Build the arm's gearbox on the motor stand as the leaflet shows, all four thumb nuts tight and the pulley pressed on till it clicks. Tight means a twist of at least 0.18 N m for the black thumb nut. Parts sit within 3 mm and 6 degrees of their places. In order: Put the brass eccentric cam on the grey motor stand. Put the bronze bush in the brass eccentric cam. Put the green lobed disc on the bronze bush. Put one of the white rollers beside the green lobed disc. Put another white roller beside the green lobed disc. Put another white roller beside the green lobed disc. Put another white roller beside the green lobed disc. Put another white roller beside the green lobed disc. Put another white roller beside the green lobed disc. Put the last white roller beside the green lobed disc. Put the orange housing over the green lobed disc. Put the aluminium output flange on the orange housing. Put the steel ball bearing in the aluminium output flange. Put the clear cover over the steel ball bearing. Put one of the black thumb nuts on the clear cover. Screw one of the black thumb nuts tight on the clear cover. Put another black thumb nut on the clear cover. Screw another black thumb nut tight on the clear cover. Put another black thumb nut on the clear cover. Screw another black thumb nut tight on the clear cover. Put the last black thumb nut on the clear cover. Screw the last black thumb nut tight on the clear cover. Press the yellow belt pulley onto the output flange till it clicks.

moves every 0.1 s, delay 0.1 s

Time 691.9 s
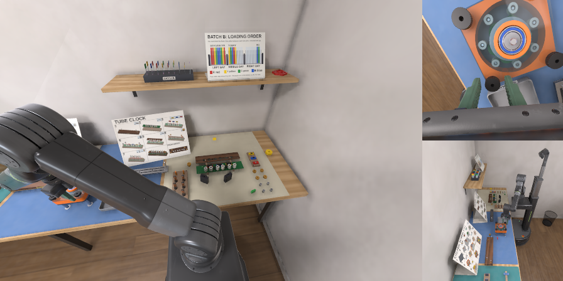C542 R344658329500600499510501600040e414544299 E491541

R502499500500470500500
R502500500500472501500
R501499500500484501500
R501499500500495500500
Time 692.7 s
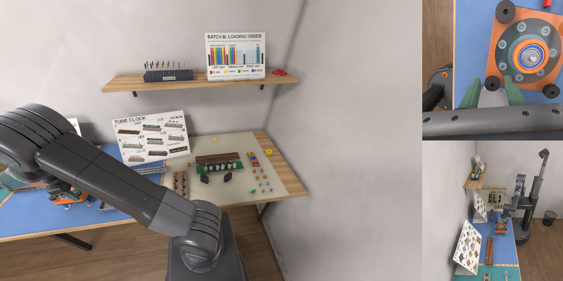C542 R344658329500600499461501592040e414544299 E491541

hold
R501499500500500500493
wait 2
R501500500500500500504
R501500500500500500504
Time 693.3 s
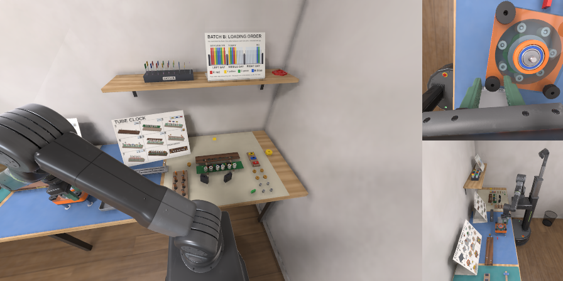C542 R344658329500600499461501592033e414544299 E491541

R501499500500500500504
hold
R501499500500500500504
hold
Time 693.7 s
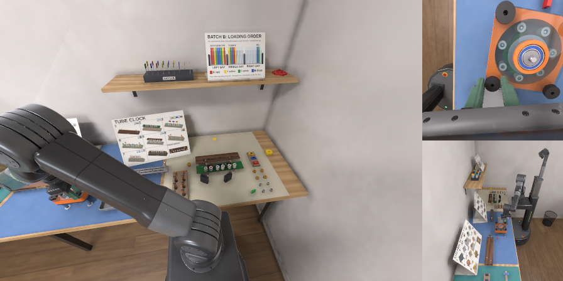C542 R344658329501600499461501592026e414545299 E491541

R501499500500500500504
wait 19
R501499500500504501500
R501499500500518501500
R501500500500533500500
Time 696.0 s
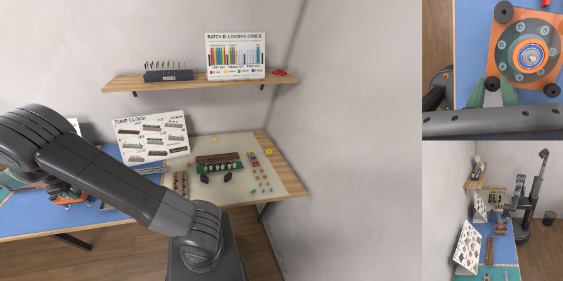C542 R344658329500600499472501596025e414544299 E491541

R501500500500538500500
R501499500500539500500
R501499500500539500500
R501499500500539500500
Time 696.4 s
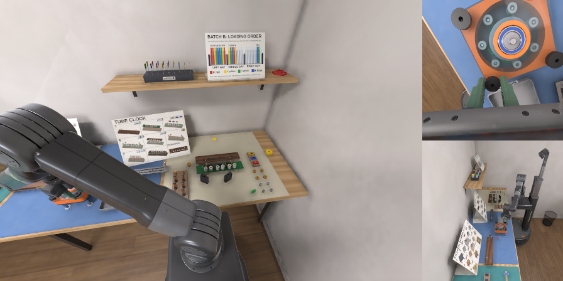C542 R344658329499600499531501595025e414544299 E491541

R501499500500539500500
R501499500500539500500
R501499500500539500500
R501499500500539500500
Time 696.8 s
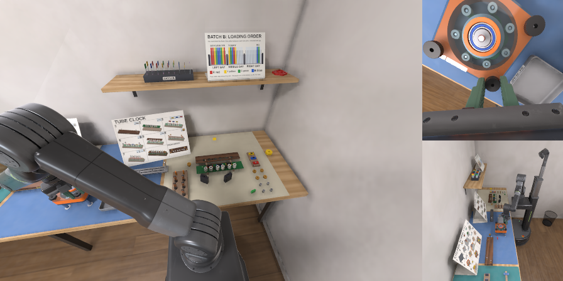C542 R344658329499600500579501561025e414544299 E491541

R501499500500539500500
R501499500500539500500
R501499500500539500500
R501499500500540500500
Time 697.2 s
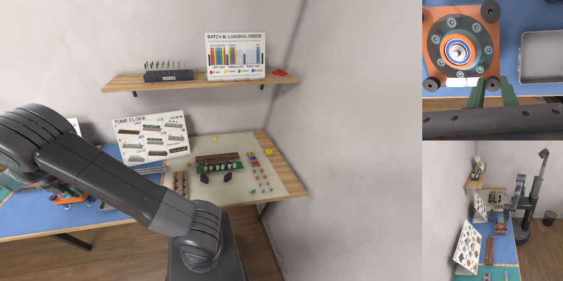C542 R345658329499600500600501507025e414544299 E491541

R501499500500540500500
R501499500500539500500
R501499499500539500500
R501499499500539500500
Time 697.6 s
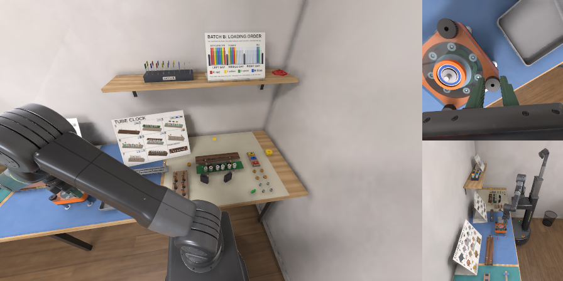C542 R345658329499600501586501449025e414544299 E491541

R501499499499539500500
R501499500499539500500
R501499500500535500500
R501499500500521500500
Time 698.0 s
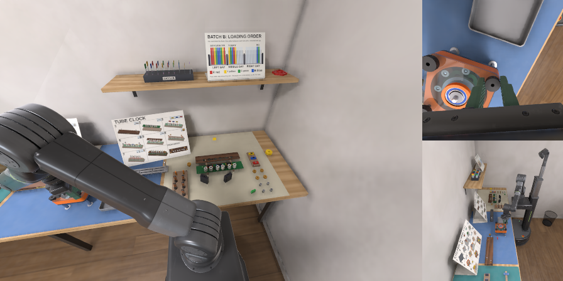C542 R345658329500600501544501410025e414544299 E491541

hold
hold
R501499500500500500514
hold
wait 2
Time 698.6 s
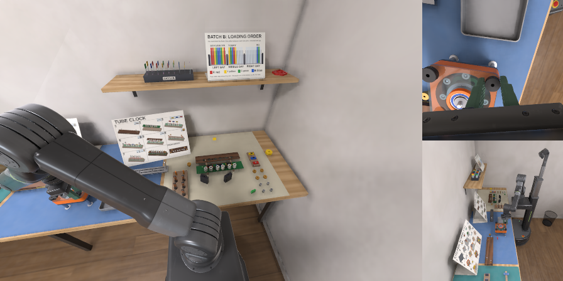C542 R345658329500600501539501408025e414544299 E491541

hold
hold
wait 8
R501499500500497500500
R501499500500486500500
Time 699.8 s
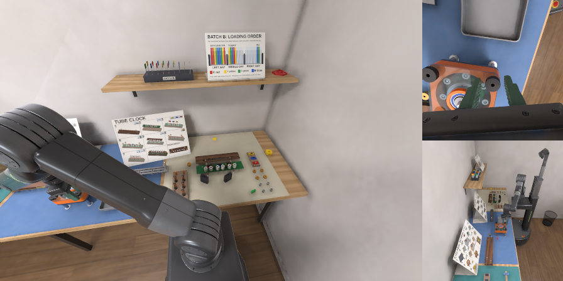C542 R345658329500600501539501408039e414544299 E491541

R501500500500475500500
R501500499500470500500
R501499499500470500500
R501499500500470501500
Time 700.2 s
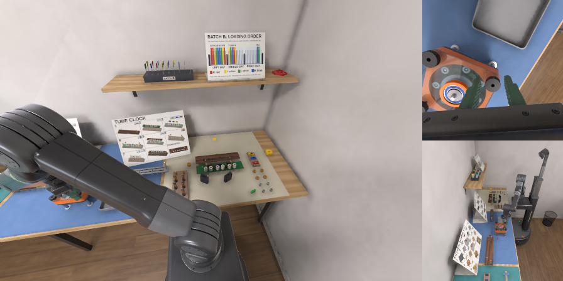C542 R345658329500600501570500429039e414544299 E491541

R501499500500470500500
R501499500500470500500
R500499499500469500500
R501499500500469500500
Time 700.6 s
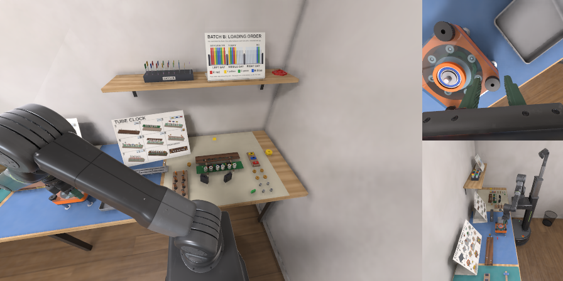C542 R345658329499600501595501468039e414544299 E491541

R501499500500470500500
R501500500500470500500
R501500500500470500500
R501499500500470500500
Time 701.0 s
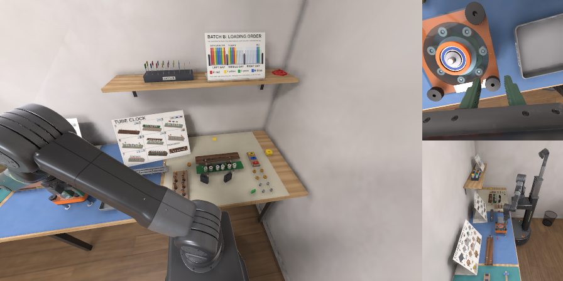C542 R344658329499600500599501514039e414544299 E491541

R501499500500470500500
R501499500500470500500
R501499500500470500500
R501499500500470500500
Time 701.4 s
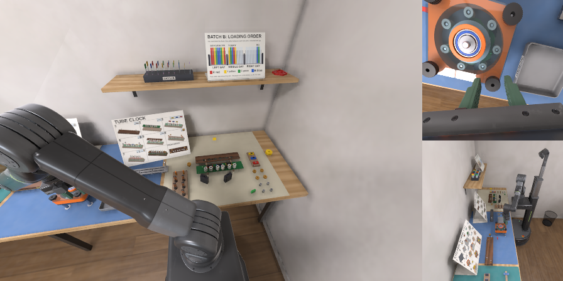C542 R344658329499600500582501557039e414544299 E491541

R502499500500469500500
R502500500500469500500
R501499499500470500500
R501499499500470500500
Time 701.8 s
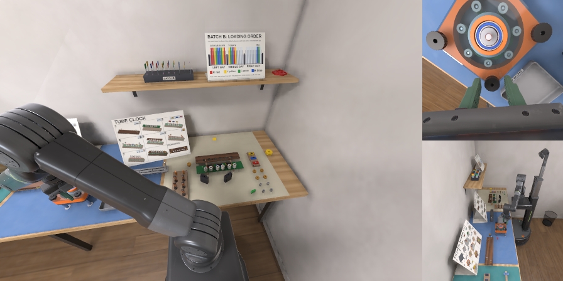C542 R345658329500600500548501588039e414544299 E491541

R501499500500470500500
R501500500500470500500
R501500500500470500500
R501499500500470500500
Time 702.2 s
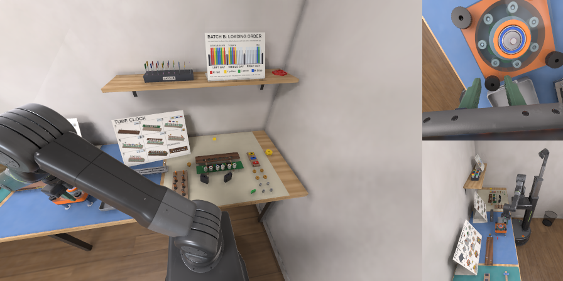C542 R344658329500600499504501600039e414544299 E491541

R501499500500470500500
R500499500500472501500
R500499500500484501500
R501499500500495500500
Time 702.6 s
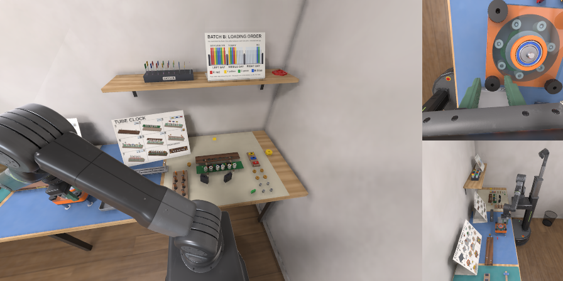C542 R344658329500600499462501593039e414544299 E491541

hold
hold
R501499499
hold
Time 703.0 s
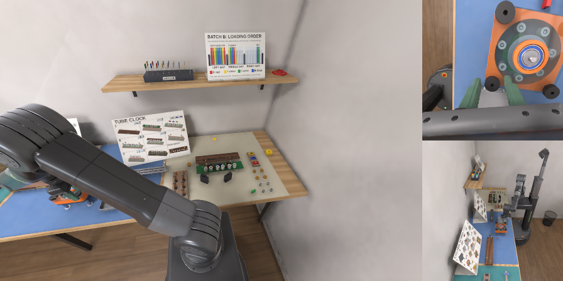C542 R344658329500600499461501592039e414544299 E491541

hold
R501500500500500500493
hold
R501499500
R501499500500500500504
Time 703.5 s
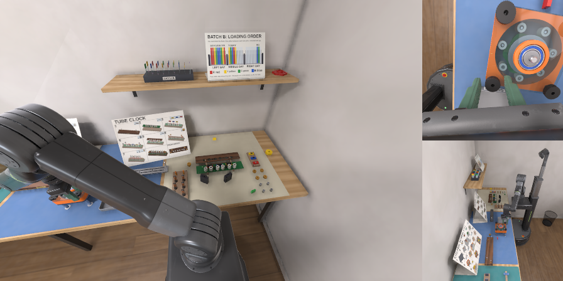C542 R344658329500600499461501592038e414544299 E491541

R501499500500500500493
hold
hold
hold
hold
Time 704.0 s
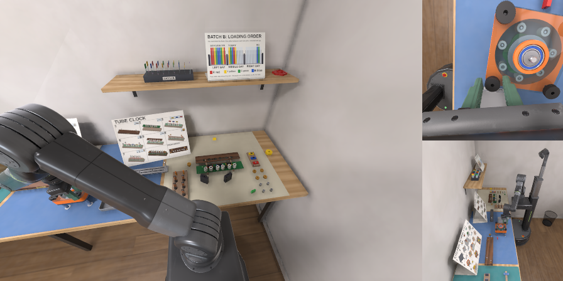C542 R344658329500600499461501592026e414544299 E491541

R501499500500500500493
hold
hold
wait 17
R501499500500504500500
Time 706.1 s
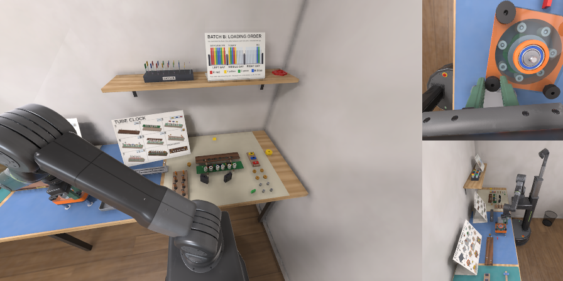C542 R344658329500600499461501592025e414544299 E491541

R501499500500518500500
R501499500500533500500
R501499500500539500500
R501499500500539500500
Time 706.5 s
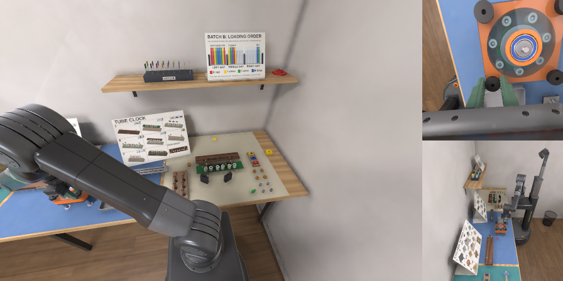C542 R344658329500600499502501600025e414544299 E491541

R501499500500539500500
R501499500500539500500
R501499500500539500500
R501499500500539500500
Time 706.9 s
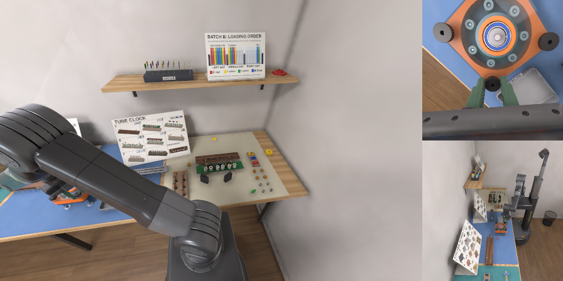C542 R344658329499600499558501582025e414544299 E491541

R501499500500539500500
R501499500500539500500
R501499500500539500500
R501499500500539500500
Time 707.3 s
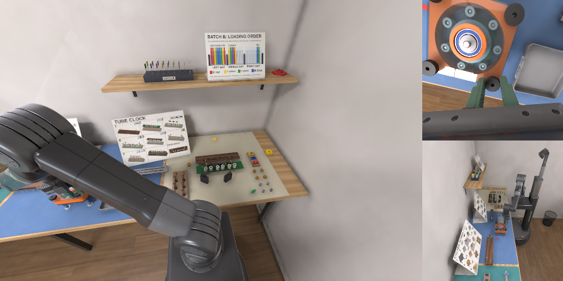C542 R344658329499600500594501535025e414544299 E491541

R501499500500539500500
R501499499500539500500
R501499499500539500500
R501499499500539500500
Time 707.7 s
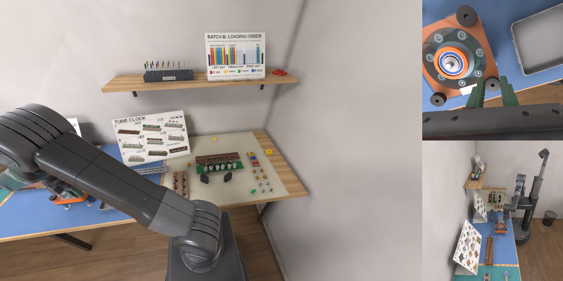C542 R345658329499600500597501477025e414544299 E491541

R501499500500539500500
R501499500500539500500
R501499500500539500500
R501499500500539500500
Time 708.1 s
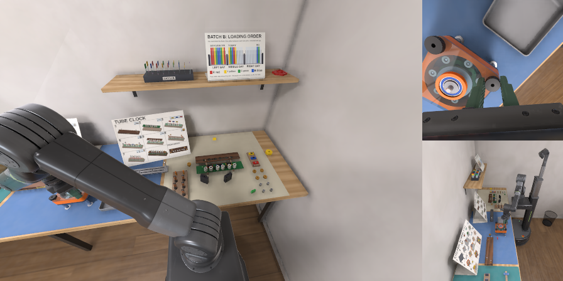C542 R345658329500600501567501426025e414544299 E491541

R501499499500536500500
R501499499500521500500
R501499500500507500500
hold
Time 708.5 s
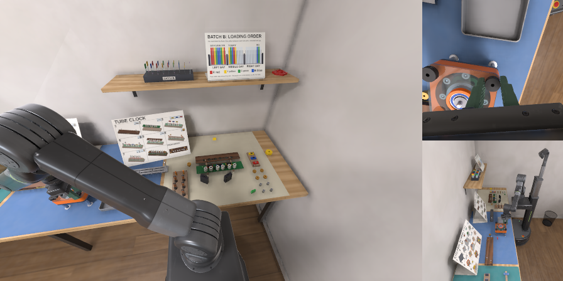C542 R345658329500600501539501408025e414544299 E491541

hold
R501499500500500500514
hold
hold
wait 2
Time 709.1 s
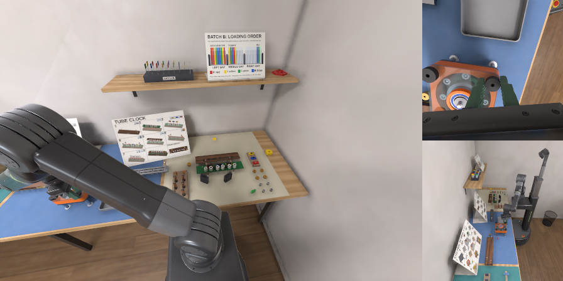C542 R345658329500600501538501408039e414544299 E491541

hold
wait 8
R501499500500497500500
R501499500500486500500
R501500499500475500500
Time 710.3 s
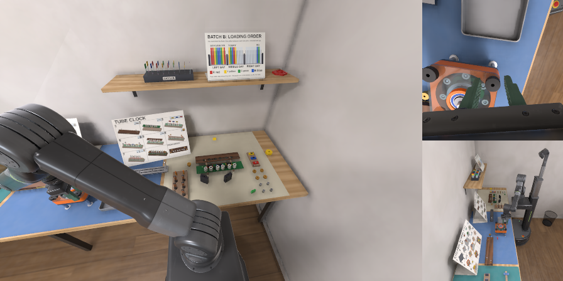C542 R345658329500600501543501410039e414544299 E491541

R501500499500470500500
R501499500500469500500
R501499500500470500500
R501499500500470501500
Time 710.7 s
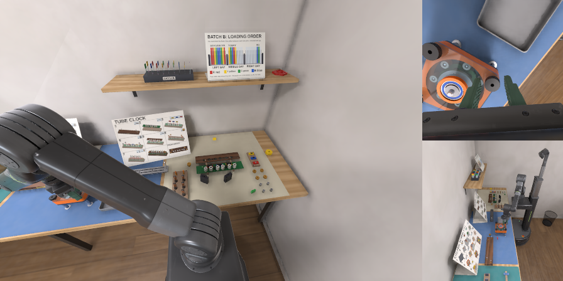C542 R345658329500600501578501437039e414544299 E491541

R501499500500470501500
R501499501500470500500
R500499500500470500500
R500500500500470500500
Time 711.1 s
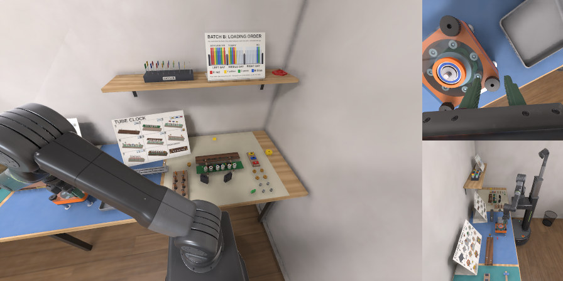C542 R345658329499600501598501479039e414544299 E491541

R501499499500469500500
R501499499500469500500
R501499499500470500500
R501500500500470500500
